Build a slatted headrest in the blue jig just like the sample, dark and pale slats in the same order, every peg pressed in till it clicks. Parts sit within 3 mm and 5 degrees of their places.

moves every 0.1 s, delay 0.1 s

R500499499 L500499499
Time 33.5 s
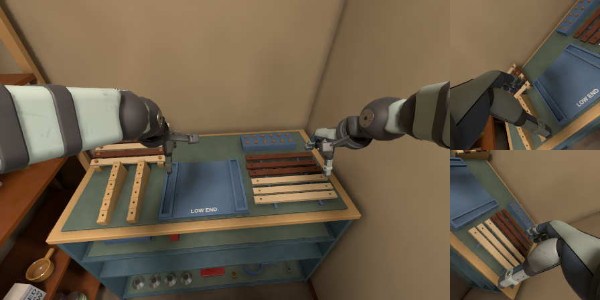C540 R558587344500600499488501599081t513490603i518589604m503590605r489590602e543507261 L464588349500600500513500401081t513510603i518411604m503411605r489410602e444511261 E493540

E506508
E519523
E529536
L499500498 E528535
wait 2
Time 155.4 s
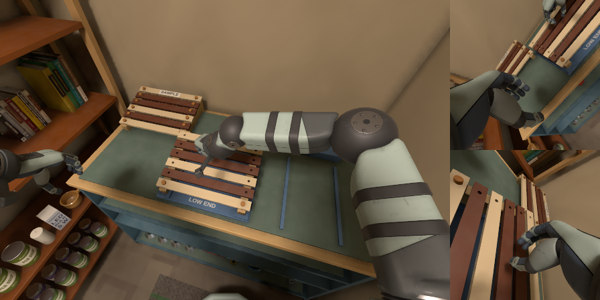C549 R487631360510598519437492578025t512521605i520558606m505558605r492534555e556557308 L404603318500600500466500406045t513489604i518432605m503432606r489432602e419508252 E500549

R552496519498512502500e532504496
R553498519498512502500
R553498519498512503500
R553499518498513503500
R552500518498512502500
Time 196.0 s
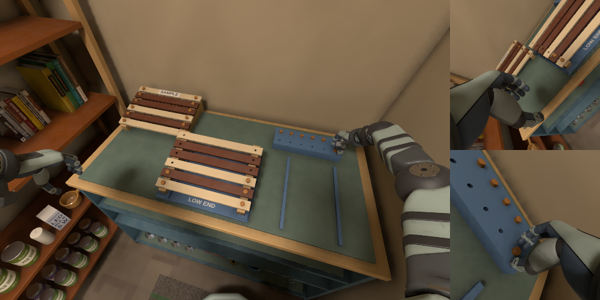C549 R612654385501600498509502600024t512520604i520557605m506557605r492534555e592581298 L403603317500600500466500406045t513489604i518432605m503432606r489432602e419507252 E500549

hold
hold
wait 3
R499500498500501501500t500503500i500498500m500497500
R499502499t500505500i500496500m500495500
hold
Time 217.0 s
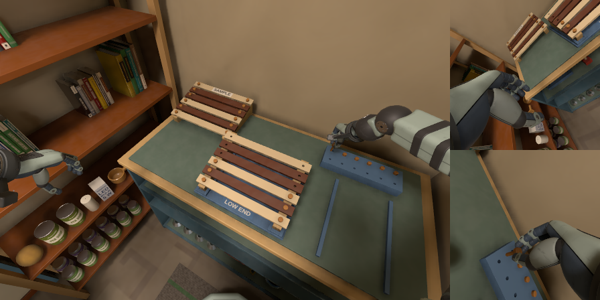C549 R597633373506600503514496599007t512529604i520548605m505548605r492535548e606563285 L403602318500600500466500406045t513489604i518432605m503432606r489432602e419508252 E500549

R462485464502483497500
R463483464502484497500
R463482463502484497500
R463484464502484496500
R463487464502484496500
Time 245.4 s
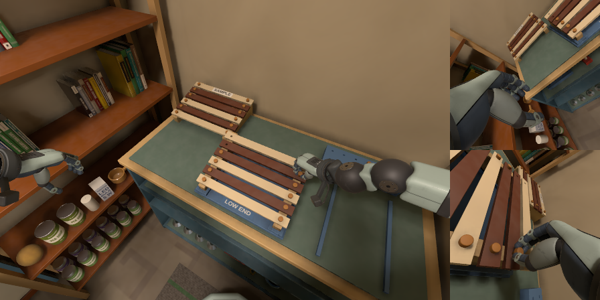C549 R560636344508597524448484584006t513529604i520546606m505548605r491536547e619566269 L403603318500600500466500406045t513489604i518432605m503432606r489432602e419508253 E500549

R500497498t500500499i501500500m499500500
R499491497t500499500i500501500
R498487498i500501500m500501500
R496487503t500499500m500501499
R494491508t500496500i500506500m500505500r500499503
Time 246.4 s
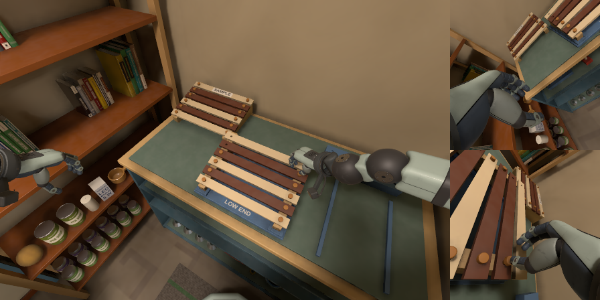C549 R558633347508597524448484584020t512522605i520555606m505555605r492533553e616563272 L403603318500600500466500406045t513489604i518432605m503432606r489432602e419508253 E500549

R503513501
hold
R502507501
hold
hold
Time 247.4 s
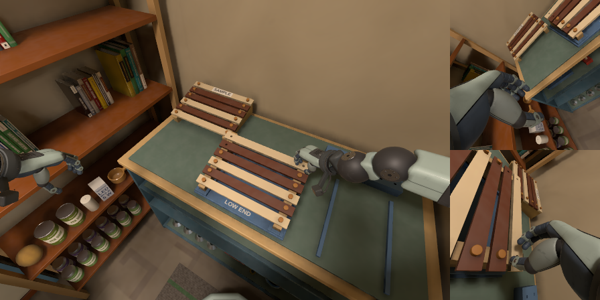C549 R564631348509597522454485587023t513521604i520557606m505557605r492534555e617563269 L403603318500600500466500406045t513489604i518432605m503432606r489432602e419508252 E500549

R554505514496517504500
R554509515496517503500e503507496
R554510515496517503500
R553510515497517503500
R552509515497516503500
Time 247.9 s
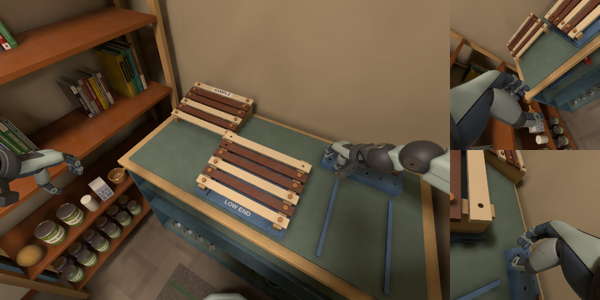C549 R592635355507599512483490598024t513521604i520557606m505558605r492534555e620566265 L403603318500600500466500406045t513489604i518432605m503432606r489432602e418508253 E500549

R553509514496516503500
R553509514496516503500
R553509515497517502500
R553510515497517502500
R552510514497516503500
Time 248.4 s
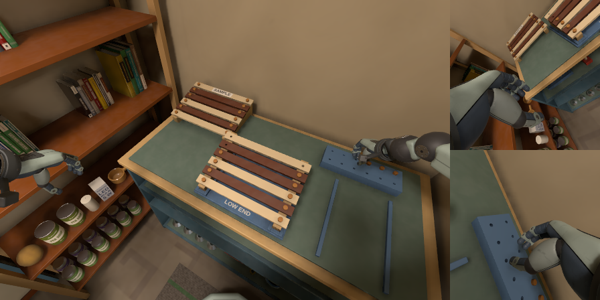C549 R620641363504600503513496599024t513521604i520557606m505558605r492534555e617567271 L403603318500600500466500406045t513489604i518432605m503432606r489432602e418508253 E500549

R548511513497515503500
R535516510498512502500
R521521506499507500500
R510523501500503500500
R503520499
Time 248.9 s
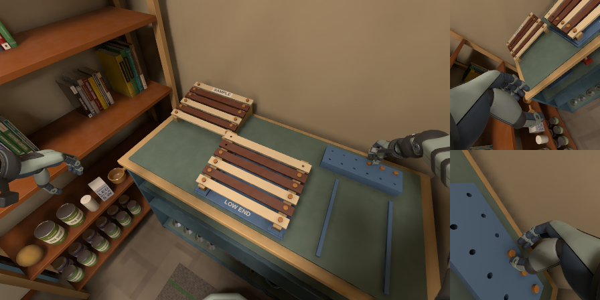C549 R638650369500600498533502594024t513521604i520557606m505558605r492534555e607573285 L403603318500600500466500406045t513489604i518432605m503432606r489432602e418508252 E500549

R500512498
hold
hold
hold
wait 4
R499500499t500504500i500496500m500497500
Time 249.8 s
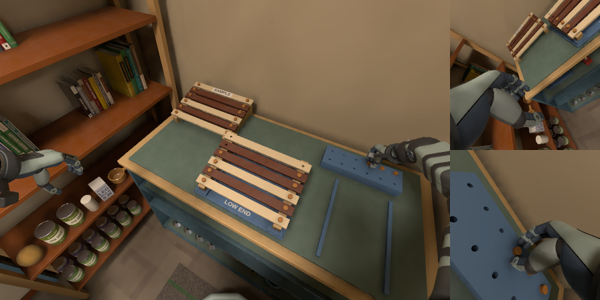C549 R639654369500600499533501594024t513521604i520557606m505558605r492534555e606577286 L403603318500600500466500406045t513489604i518432605m503432606r489432602e418508252 E500549

R498501499499501499500t500506500i500494500m500495500
Ri500494500
Rt500505500i500493500m500495500
Rt500504500i500493499m500495500
Rt500504500i500493499m500495500
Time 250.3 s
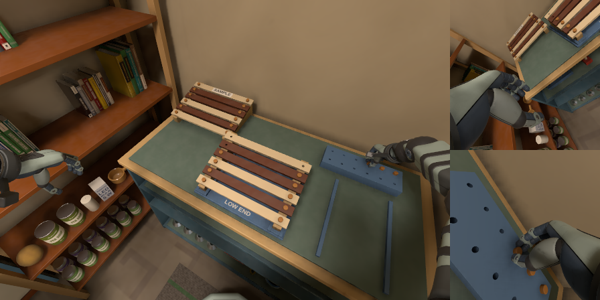C549 R639654369501600498534502594011t513527605i520551606m505552605r492534555e606578287 L403603318500600500466500406045t513489604i518432605m503432606r489432602e419508252 E500549

Rt500499500i500498499m500495500
Rt500504498i499497499m500499499
Rt501510497i499495498m500498498r500500498
Rt502515495i499493498m500496497
Rr500500497
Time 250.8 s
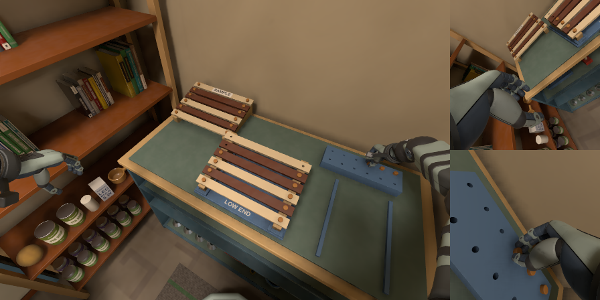C549 R639655369501600498534502594008t513528604i520548605m505549605r492534554e606578287 L403603318500600500466500406045t513489604i518432605m503432606r489432602e419508252 E500549

Rt501512496m499494498
R499496499i498493497r500500498
R499491498r500500498
R500483498
R500476498t502512496r500500498
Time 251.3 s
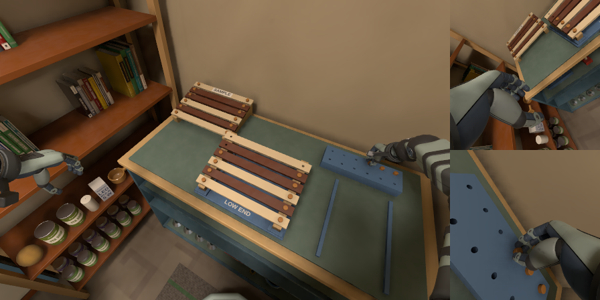C549 R639653369501600497534502594006t512529604i520548605m505549605r492534551e606576286 L403603318500600500466500406045t513489604i518432605m503432606r489432602e418508252 E500549

R499471499e504489497
R496469499500499500500r500501498e503487496
R484472499500497500500
R469476501501495499500
R456484501501492498500m500495497r500501499
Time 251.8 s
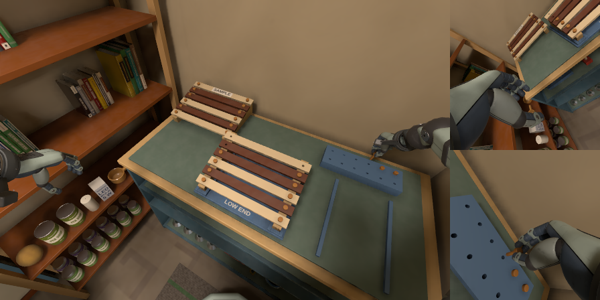C549 R634639369501600498531501595006t513529604i520548605m505549605r492535548e609569283 L403602318499600500466500406045t513489604i518432605m503432606r489432602e419507252 E500549

R448489501502491498500
R445492501502490498500
R445493501501490498500
R445493502501490498500e495496505
R445492502502491498500
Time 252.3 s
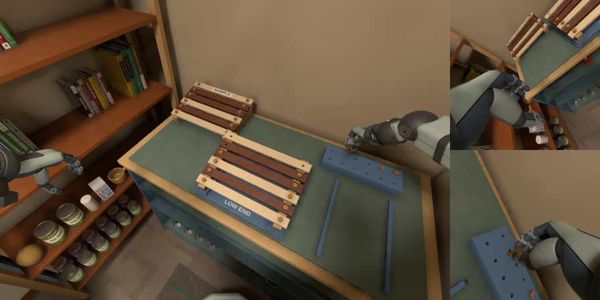C549 R608634370505600501515498599006t513529604i520548605m505549605r492536548e610562280 L403602318500600500466500406045t513489604i518432605m503432606r489432602e419508252 E500549

R445492501502491498500
R445490501502490498500
R446490501501490498500
R446491501501490498500
R445491501501490498500
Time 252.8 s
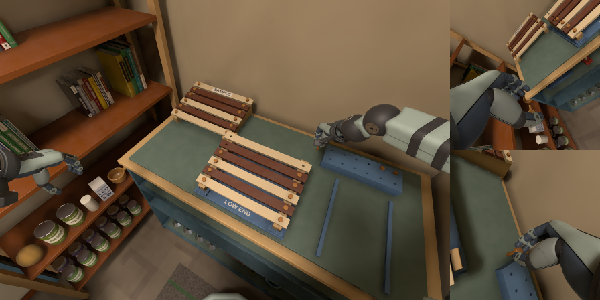C549 R580629371509599506497495600006t513529604i520548605m505549605r492536548e606559285 L403603318500600500466500406045t513489604i518432605m503432606r489432602e419508252 E500549

R446491501502490498500e480495517
R445490501502490498500e477495518
R447491501501491498500e474494518
R445491501502491498500e471494519
R445492501502490498500
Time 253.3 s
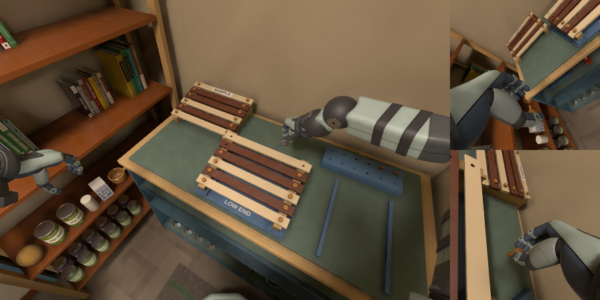C549 R552625373512599510480492598006t513529604i520548605m505549605r492536548e594554293 L403603318500600500466500406045t513489604i518432605m503432606r489432602e419508252 E500549

R445494501501490498500
R447495501501490498500
R446496500502490498500
R446497500502490498500e463502514
R446498501502490498500e461504513
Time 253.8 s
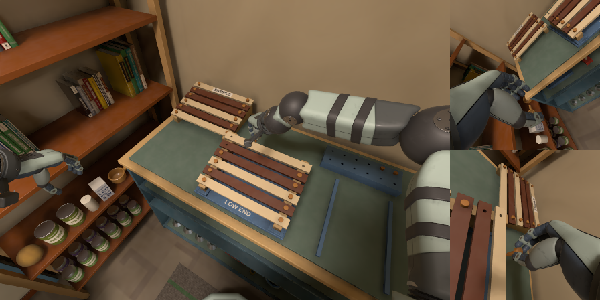C549 R523623374513598515462491592006t513529604i520548605m505549605r492536548e577552302 L403603318500600500466500406045t513489604i518432605m503432606r489432602e419508252 E500549

R448500501502491498500e460505511
R455503501502492499500e464506509
R466509502501493499500e471510507
R483514503e483512505
R497516503501499500500e493513504
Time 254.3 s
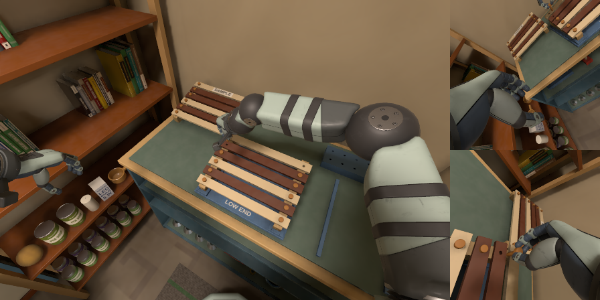C549 R500625376514597519449491585006t513529604i520548605m505549605r492536548e559554307 L403603318500600500466500406045t513489604i518432605m503432606r489432602e419507252 E500549

R503511501
Rt500512496i498493498r500501499
R501500499
R500499499
hold
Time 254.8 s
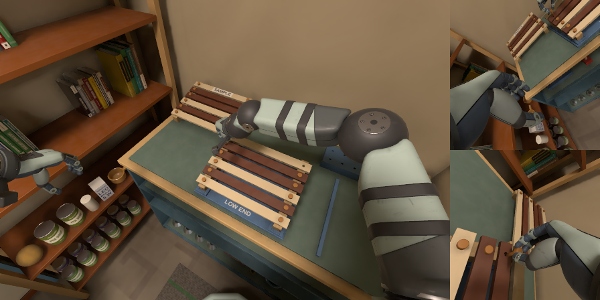C549 R500629377514597520449490585007t512529604i520548606m505549605r492536547e558557308 L403603318500600500466500406045t513489604i518432605m503432606r489432602e419507252 E500549

R501501499
R501503500501500501500
R501504501
R501503502501500500500
R501503501
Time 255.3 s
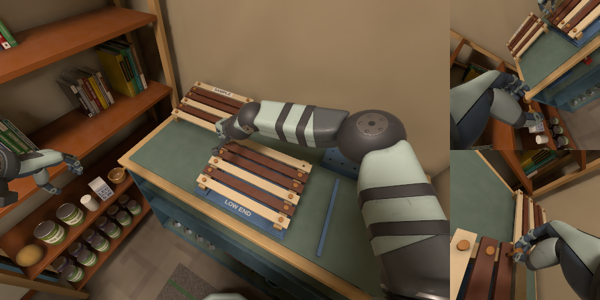C549 R500630377513597521449489585007t512529604i520548606m505549605r492537547e558558308 L403603318500600500466500406045t513489604i518432605m503432606r489432602e419507252 E500549

R501502500
R502501499
hold
hold
Rt502512496
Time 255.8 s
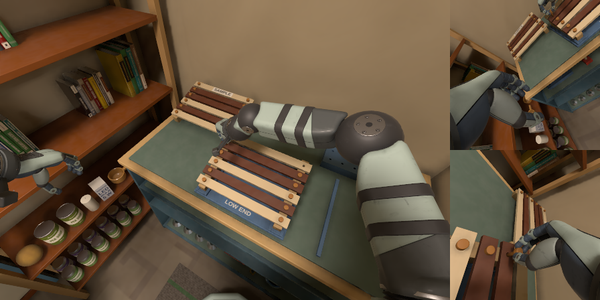C549 R500631378514597521449489585007t512529604i520547606m505549605r492537547e557559308 L403603318500600500466500406045t513489604i518432605m503432606r489432602e419507252 E500549

hold
hold
hold
R502499499
hold
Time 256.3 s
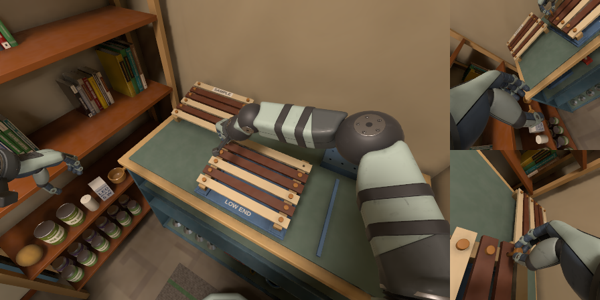C549 R500631378513597521449489585007t512529604i520548606m505549605r492537547e557559308 L403603318500600500466500406045t513489604i518432605m503432606r489432602e419507252 E500549

hold
hold
R502502499
R502504500
R502506500
R502506500
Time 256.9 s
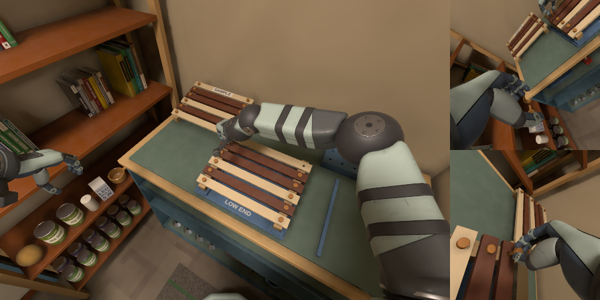C549 R501632378513597521449489585007t512529604i520548606m505549605r492537547e558559308 L403603318500600500466500406045t513489604i518432605m503432606r489432602e419507252 E500549

R502506500
R503508500
R503510501
R503510501
R503508500
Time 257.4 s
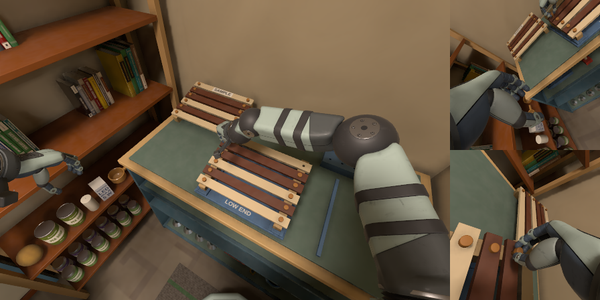C549 R501635379513597521449488585006t512529604i520548606m505549604r492537547e557561309 L403603318500600500466500406045t513489604i518432605m503432606r489432602e419508252 E500549

hold
hold
R503502499t502509498i499494498m500496499
R502497498t501503499i500498499m500499499
R501492498t500499500i500501500m500501500
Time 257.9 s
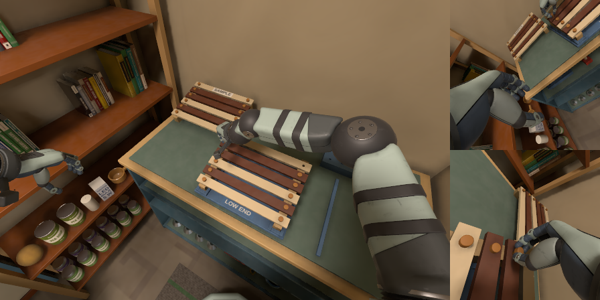C549 R501636379513597522448488585007t512529604i520547606m505549604r492537547e557562309 L404603318500600500466500406045t513489604i518432605m503432606r489432602e419508253 E500549

R499487498
R497486503t500499500i499501500m500501500
R495491508t500499500i500502500m500502500r500500501
R496500509t500495500i500507500m500506500r500499504
R498506507m500505501r500497505
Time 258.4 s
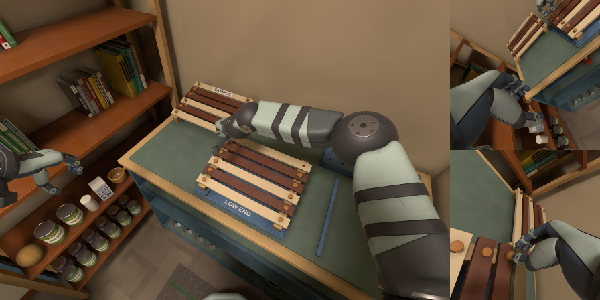C549 R499631380513597521449489585010t512528604i520549606m505551604r492537547e555559308 L403602318500600500466500406045t513489604i518432605m503432606r489432602e419507252 E500549

R501509504m501503501r500498506
R503509501
R504513501r500500503
R504514502
Rt500499501
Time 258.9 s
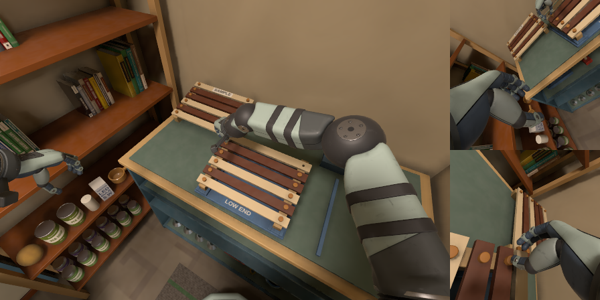C549 R499634383513597521449488585019t512524604i520556606m506556605r492534554e553562310 L404602318500600501466500406045t513489604i518432605m503432606r489432602e419508253 E500549

R503507501
hold
hold
R503498498t500498501i500502500m500502500
R506489495t500497501
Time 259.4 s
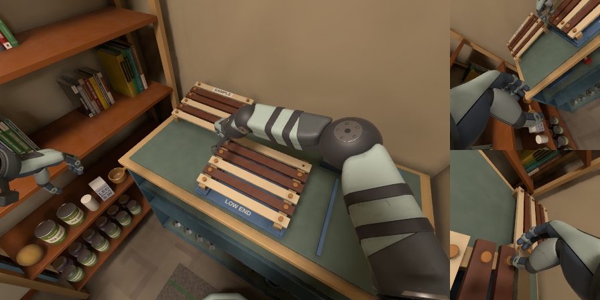C549 R499635384513597521449489585020t512523604i520556606m506556605r492534555e552563310 L404603318500600500466500406045t513489604i518432605m503432606r489432602e419508253 E500549

R521482493500503501500r500500501e523488497
R538481490500506502500t500499500e536488495
R551487490499509503500e542492493
R555495491498509503500t500500499
R556500493498509502500
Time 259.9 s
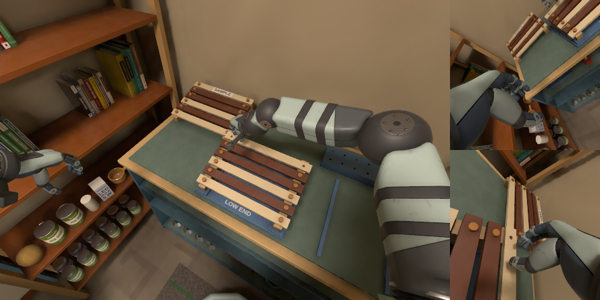C549 R515628379513597518457489590024t512521605i520557606m506558605r492534556e566557307 L403602317500600500466500406045t513489604i518432605m503432606r489432602e419507252 E500549

R556502494498509502500
R555502493498509502500
R556503492498509502500
R556503492498509502500e533505484
R556504493498509502500e531507483
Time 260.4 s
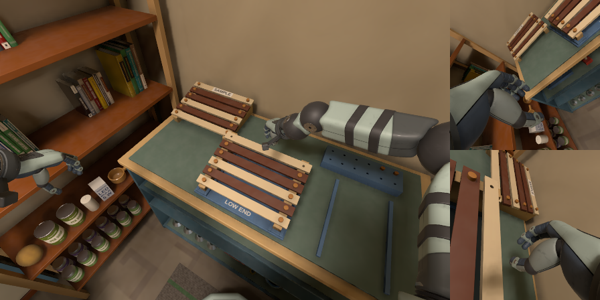C549 R544630376511598513473490596024t512521604i520557606m506558605r492534556e586556299 L403603318500600500466500406045t513489604i518432605m503432606r489432602e419508252 E500549

R556506493499510502500e529509483
R555507493499509502500
R555508493498509502500
R555508493498509502500
R555508493498509502500
